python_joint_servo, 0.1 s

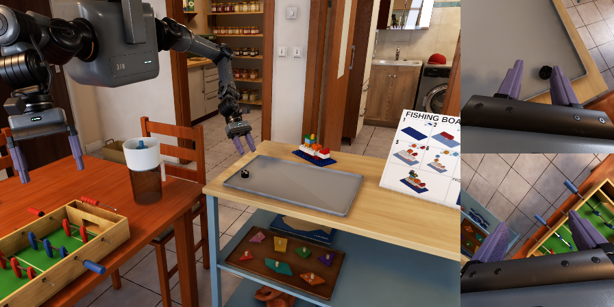R joints 30 115 -38 127 -61 0 -24, 343 -529 309, 28 -13 -95, -62 -78 -8, 94. L joints 34 71 -81 123 -2 -30 -114, 425 214 103, 61 -37 -70, -52 -86 0, 45. Torso joints 496. Base. Camera 965 -886 591, -45 81 -38, 88 48 -2
right.servo_j([0.520, 2.006, -0.670, 2.223, -1.061, -0.008, -0.420])
right.gripper.move(0.094)
left.servo_j([0.591, 1.235, -1.413, 2.142, -0.041, -0.521, -1.987])
left.gripper.move(0.045)
torso.move(0.496)
base.move(0.000, 0.000, 0.000)

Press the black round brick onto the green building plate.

left.servo_j([0.538, 1.159, -1.443, 2.107, 0.052, -0.558, -2.067])
